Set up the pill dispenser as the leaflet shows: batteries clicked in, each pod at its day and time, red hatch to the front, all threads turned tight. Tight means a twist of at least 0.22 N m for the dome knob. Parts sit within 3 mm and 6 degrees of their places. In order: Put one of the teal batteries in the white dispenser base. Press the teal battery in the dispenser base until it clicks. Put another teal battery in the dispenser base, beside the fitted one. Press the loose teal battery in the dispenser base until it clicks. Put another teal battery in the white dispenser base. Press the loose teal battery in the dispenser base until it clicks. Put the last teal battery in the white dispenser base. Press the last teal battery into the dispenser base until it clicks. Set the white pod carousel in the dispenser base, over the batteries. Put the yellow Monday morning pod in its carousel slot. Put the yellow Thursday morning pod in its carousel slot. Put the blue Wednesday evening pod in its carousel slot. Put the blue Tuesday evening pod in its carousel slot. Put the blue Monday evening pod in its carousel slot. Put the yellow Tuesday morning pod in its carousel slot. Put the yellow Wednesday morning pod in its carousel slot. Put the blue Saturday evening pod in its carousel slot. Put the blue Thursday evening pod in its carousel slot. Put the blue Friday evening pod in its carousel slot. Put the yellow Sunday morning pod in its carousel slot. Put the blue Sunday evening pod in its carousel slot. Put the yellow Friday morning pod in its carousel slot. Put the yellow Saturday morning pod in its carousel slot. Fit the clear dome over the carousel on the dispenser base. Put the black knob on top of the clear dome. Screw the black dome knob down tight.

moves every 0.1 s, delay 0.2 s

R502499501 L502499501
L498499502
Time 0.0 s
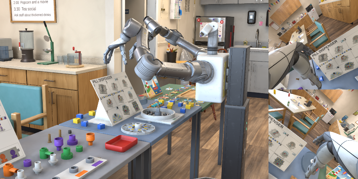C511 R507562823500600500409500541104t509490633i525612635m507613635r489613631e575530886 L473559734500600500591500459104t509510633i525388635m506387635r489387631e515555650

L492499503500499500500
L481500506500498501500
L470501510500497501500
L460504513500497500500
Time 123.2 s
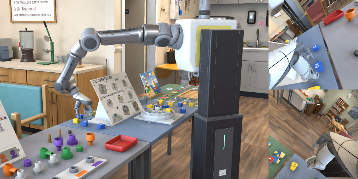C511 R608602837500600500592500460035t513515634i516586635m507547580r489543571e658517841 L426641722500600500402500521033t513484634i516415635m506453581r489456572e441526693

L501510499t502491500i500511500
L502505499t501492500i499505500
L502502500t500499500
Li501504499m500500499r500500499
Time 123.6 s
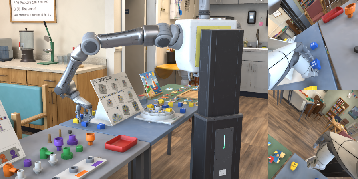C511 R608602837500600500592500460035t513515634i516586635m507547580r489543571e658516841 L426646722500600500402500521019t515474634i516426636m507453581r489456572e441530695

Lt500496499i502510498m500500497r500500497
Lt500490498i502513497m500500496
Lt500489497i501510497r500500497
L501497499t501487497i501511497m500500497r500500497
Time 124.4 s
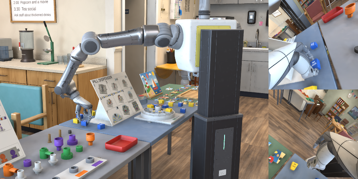C511 R608602837500600500592500460035t513515634i516586635m507547580r489543571e658517841 L426644722500600500402500521017t515474634i517428635m507453575r489456566e441529695

L499458495t501488497m500500497r500499497
L498451494t501488497m500500497r500499497
L499445496t501488497m500500497
L500442498499500499500t501488498m500499498r500499498
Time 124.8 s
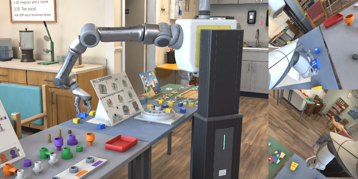C511 R608602837500600500592499460035t513515634i516586635m507547580r489543571e658517841 L425630720499600501402499521017t515474634i517428635m507453571r489455562e441519689

L501442499t501488498m500499498r500499499
L501442500t501488498m500499499
L501445500t501488497
L502448500t501488497
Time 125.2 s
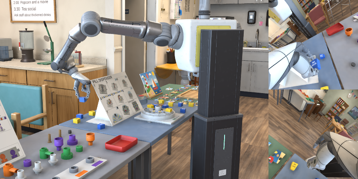C511 R608602837500600500592499460035t513515634i516586635m507547580r489543571e658517841 L425603720499600500402499521018t515474634i517428635m507452568r489454560e445501678

L507455502t501488497
L515463504t501488497
L532474511500499499500t501488498
L549483517500498499500t501488498
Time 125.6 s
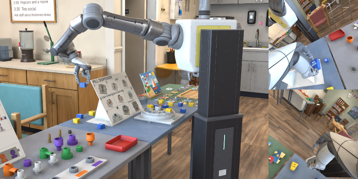C511 R608602837500600500592499460035t513515634i516586635m507547580r489543571e658517841 L427584720499600500402499521018t515474634i517428635m507452568r489454560e448494671

L560491521500497499500t501488498
L563496522t501488497
L565499523500498499500t501488497
L565499523500497499500t501488497
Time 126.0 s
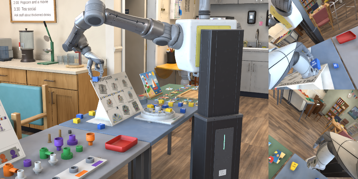C511 R609602837500600500592500460035t513515634i516586635m507547580r489543571e658517841 L450579729499600500402499519018t515474634i517428635m507452568r489454560e451491667

L566499523t501488497
L566499523501498498500t501488497
L565499523501497498500t501488498e491505524
L566501523501497499500t501488498e489507532
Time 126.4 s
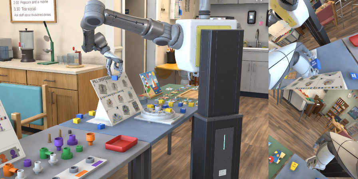C511 R608602837500600500592499460035t513515634i516586635m507547580r489543571e658517841 L474579737499600499401499516018t515474634i517428635m507452568r489454560e450491669

L566507523501498499500t501488498
L566517522501498498500t501488497
L565529523501497498500t501488497
L566539523501497499500t501488497
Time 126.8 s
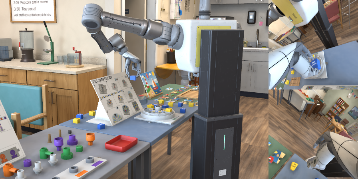C511 R609602837500600500592500460035t513515634i516586635m507547580r489543571e658517841 L501582747499600499401499513018t515474634i517428635m507452568r489454560e445495682

L566546523501497499500t501488497e500537588
L566550523t501488498
L566552522501498499500t501488498
L565552521501498499500t501488498
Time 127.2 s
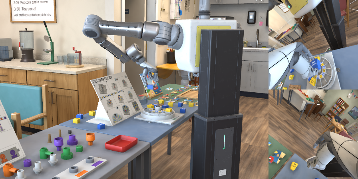C511 R608602837500600500592500460035t513515634i516586635m507547580r489543571e658516841 L531602758499600499400499509018t515474634i517428635m507452568r489454560e444512724

L556547517502498499500t501488497
L544541513502498499500t501488497
L526531506t501488497
L511520502t501488497
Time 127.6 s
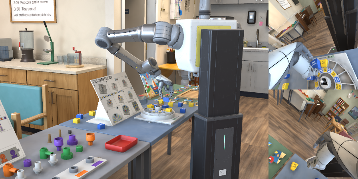C511 R609602837500600500592500460035t513515634i516586635m507547580r489543571e658516841 L554622766499600499400500506018t515474634i517428635m507452568r489454560e458528755

L503510499t501488497
Lt501488498
Lt501488498
Lt501488498
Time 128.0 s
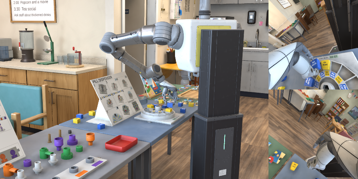C511 R609602837500600500592500460035t513515634i516586635m507547580r489543571e658516841 L557628767500600500400500505018t515474634i517428635m507452568r489454560e461533758

Lt501488497
Lt501488497
Lt501488497
Lt501488497
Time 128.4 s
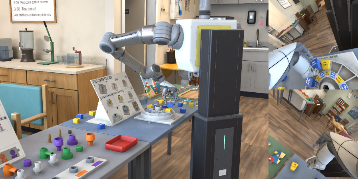C511 R609602837500600500592500460035t513515634i516586635m507547580r489543571e658516841 L557628767500600500400500505018t515474634i517428635m507452568r489454560e461533758

Lt501488498
Lt501488498
Lt501488498i501511498
Lt501488497
L500500498t500488497
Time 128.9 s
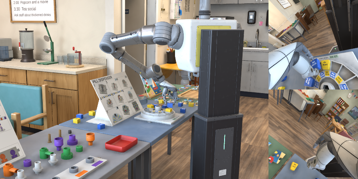C511 R609602837500600500592500460035t513515634i516586635m507547580r489543571e658516841 L557628767500600500400500505018t515474634i517428635m507452568r489454560e461533758

Lt501488497i502512497
Lt501489497
Lt501489498
Lt500489498
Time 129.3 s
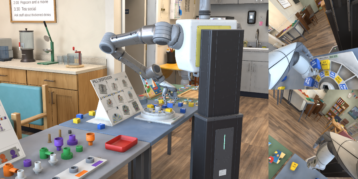C511 R609602837500600500592500460035t513515634i516586635m507547580r489543571e658516841 L556628767500600500400500505018t515473634i517427636m507452568r489454560e461533757

Lt500488497
L501500499500499500500t500488497
L500502499500498500500t500488497
L500505499500498500500t500488497i501512497
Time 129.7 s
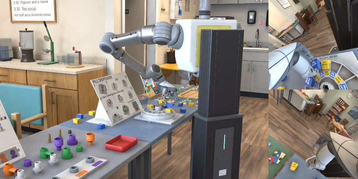C511 R609602837500600500592500460035t513515634i516586635m507547580r489543571e658516841 L556628767500600500400500505018t515473634i517428635m507452568r489454560e461533757

L500509499t500488497
L501511499500499500500t500488497
L501511498t500488497
L501509498t501488497
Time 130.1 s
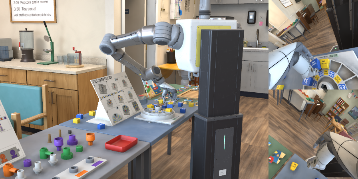C511 R609602837500600500592500460035t513515634i516586635m507547580r489543571e658516841 L556632767500600500400500503018t515474634i516428635m507452568r489454560e461536757

L500507499t501488497e503504502
L500504499t500488497e503501503
Lt500488498e501502500
Lt500488498
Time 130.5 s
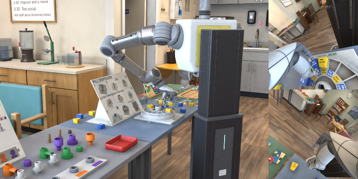C511 R609602837500600500592500460035t513515634i516586635m507547580r489543571e658516841 L556635767500600499400500503018t515474634i516428635m507452568r489454560e462537757

L501499498t500488498
Lt500488497
Lt500488497
Lt500488497
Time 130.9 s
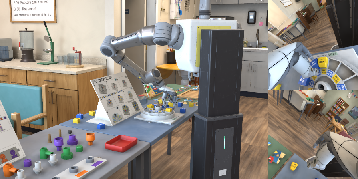C511 R609602837500600500592500460035t513515634i516586635m507547580r489543571e658516841 L556635767500600500400500502018t515474634i516428635m507452568r489454560e462537758

Lt500488497
Lt500488497
Lt500494499i501506499
L501499499501500501500t500500501i500501500
Lt500501500i500499500
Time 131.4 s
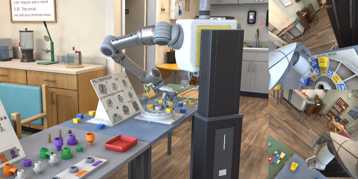C511 R609602837500600500592500460035t513515634i516586635m507547580r489543571e658516841 L556635767500600500400500502018t515474634i516428635m507452568r489454560e462537758

hold
L501499498t500500499i500499500
Lt500501500i500499500
L501496498t499505500i500495500m500500501
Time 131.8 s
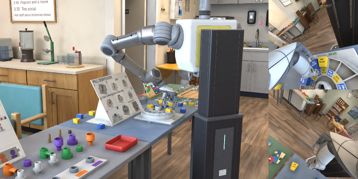C511 R609602837500600500592500460035t513515634i516586635m507547580r489543571e658516841 L556635767499600500400499502021t514475634i516426636m507452568r489454560e463537758

L501491498t499508500i500490500m500501506r500502505
L500482498t498510500i500489500m500502508r500503507
L499472499t499506500m500502508r500503507
L491461497500498500500m500500506r500501506
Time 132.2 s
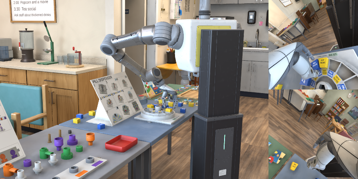C511 R609602837500600500592500460035t513515634i516586635m507547580r489543571e658516841 L556632767499600500400499502032t513483634i516417636m507453573r489456564e462534758

L477454493500495500500m500499504r500500504
L459448490500492500500m500499503
L444444487499489500500r500500502
L437444484499487500500
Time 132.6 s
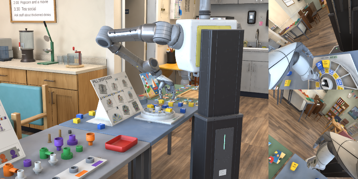C511 R609602837500600499592500460035t513515634i516586635m507547580r489543571e658516841 L549616766499600501400499498036t513486634i516414636m507453579r489457570e456523752

L434445484499487500500
L434447485499487500500
L434451486499487500500
L434458486499487500500
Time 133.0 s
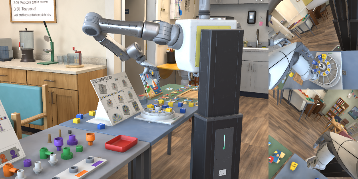C511 R608602837500600500592500460035t513515634i516586635m507547580r489543571e658516841 L522592760500600501402500480036t513486634i516414636m507453580r489457572e442505712

L434466486500487500500
L434477486500486501500
L433488486499486501500
L433496486499487501500
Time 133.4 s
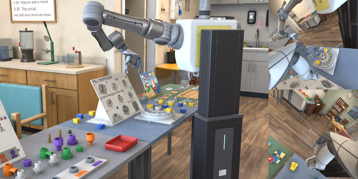C511 R609602837500600500592500460035t513515634i516586635m507547580r489543571e658517841 L491574753500600501409500459036t513486634i516414636m507453580r489457572e450491669

L433499486499487501500
L433500485499487501500
L433500484499486501500
L434500485500486501500e501503496
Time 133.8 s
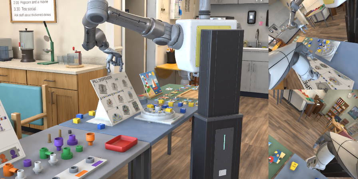C511 R608602837500600500592500460035t513515634i516586635m507547580r489543571e658517841 L466573749500600500417500444036t513486634i516414636m507453580r489457572e454488661

L434500485500487501500
L434502486500487501500
L433506485499487502500
L440513487499488502500
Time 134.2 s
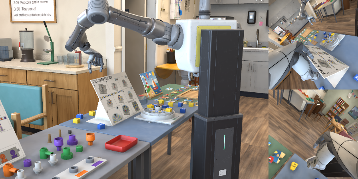C511 R608602837500600500592500460035t513515634i516586635m507547580r489543571e658517841 L434574742501600501431501428036t513486634i516414636m507453580r489457572e454489660

L452523488499490502500
L468534492500493502500
L485542496
L496549498
